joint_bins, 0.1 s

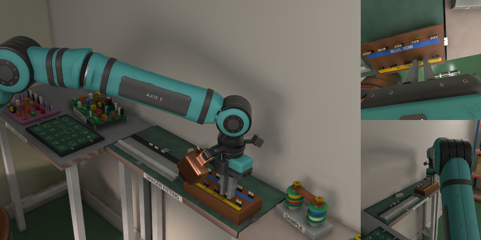R joints 4 39 66 -1 76 128, 1009 -69 61, -2 -2 -100, 74 -67 0, 14. Base. Camera 959 -1019 764, -7 88 -46, 100 8 1

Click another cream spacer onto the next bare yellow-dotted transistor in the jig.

128 128 128 128 128 128 67 128 128 128
